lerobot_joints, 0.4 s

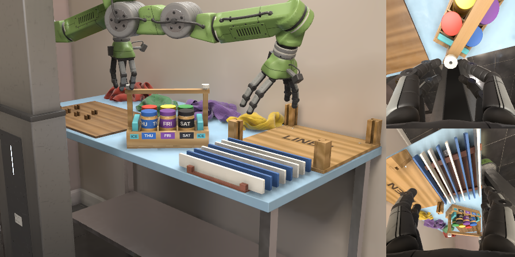R joints 70 16 63 20 129 153 -112, 290 -607 222, 11 33 -94, -95 31 0, 126, tips 18 -74 147, 18 74 147, -18 74 147, -18 -74 147. L joints -60 -55 87 79 123 144 -103, 221 -49 209, 0 0 -100, -28 -96 0, 35, tips 18 25 147, 18 -26 146, -18 -26 147, -18 25 147. Torso joints 838. Base. Camera -818 -1402 532, 69 67 -27, 70 -71 0
{"right_j1.pos": 69.6, "right_j2.pos": 15.5, "right_j3.pos": 63.3, "right_j4.pos": 20.4, "right_j5.pos": 129.3, "right_j6.pos": 153.2, "right_j7.pos": -111.9, "right_grip.pos": 100, "right_thumb_x.pos": 18.4, "right_thumb_y.pos": -73.9, "right_thumb_z.pos": 146.7, "right_index_x.pos": 18.4, "right_index_y.pos": 73.7, "right_index_z.pos": 146.7, "right_middle_x.pos": -18.4, "right_middle_y.pos": 73.7, "right_middle_z.pos": 146.7, "right_ring_x.pos": -18.4, "right_ring_y.pos": -73.7, "right_ring_z.pos": 146.7, "left_j1.pos": -60.4, "left_j2.pos": -54.7, "left_j3.pos": 86.8, "left_j4.pos": 78.9, "left_j5.pos": 123.0, "left_j6.pos": 143.8, "left_j7.pos": -102.9, "left_grip.pos": 28, "left_thumb_x.pos": 18.2, "left_thumb_y.pos": 25.5, "left_thumb_z.pos": 146.8, "left_index_x.pos": 18.4, "left_index_y.pos": -25.7, "left_index_z.pos": 146.4, "left_middle_x.pos": -18.4, "left_middle_y.pos": -25.6, "left_middle_z.pos": 146.7, "left_ring_x.pos": -18.4, "left_ring_y.pos": 25.5, "left_ring_z.pos": 146.7, "t1.pos": 838.5, "forward.pos": 0.0, "left.pos": 0.0, "turn_left.pos": 0.0}

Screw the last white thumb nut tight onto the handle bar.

{"right_j1.pos": 69.6, "right_j2.pos": 15.5, "right_j3.pos": 63.3, "right_j4.pos": 20.4, "right_j5.pos": 129.3, "right_j6.pos": 153.2, "right_j7.pos": -111.9, "right_grip.pos": 100, "right_thumb_x.pos": 18.4, "right_thumb_y.pos": -73.8, "right_thumb_z.pos": 146.7, "right_index_x.pos": 18.4, "right_index_y.pos": 73.6, "right_index_z.pos": 146.7, "right_middle_x.pos": -18.4, "right_middle_y.pos": 73.6, "right_middle_z.pos": 146.7, "right_ring_x.pos": -18.4, "right_ring_y.pos": -73.6, "right_ring_z.pos": 146.7, "left_j1.pos": -60.6, "left_j2.pos": -54.1, "left_j3.pos": 86.4, "left_j4.pos": 78.9, "left_j5.pos": 122.7, "left_j6.pos": 144.2, "left_j7.pos": -101.1, "left_grip.pos": 5, "left_thumb_x.pos": 18.2, "left_thumb_y.pos": 4.7, "left_thumb_z.pos": 141.0, "left_index_x.pos": 18.4, "left_index_y.pos": -0.6, "left_index_z.pos": 138.7, "left_middle_x.pos": -18.4, "left_middle_y.pos": 0.7, "left_middle_z.pos": 138.8, "left_ring_x.pos": -18.4, "left_ring_y.pos": -0.7, "left_ring_z.pos": 138.9, "t1.pos": 838.5, "forward.pos": 0.0, "left.pos": 0.1, "turn_left.pos": 0.0}
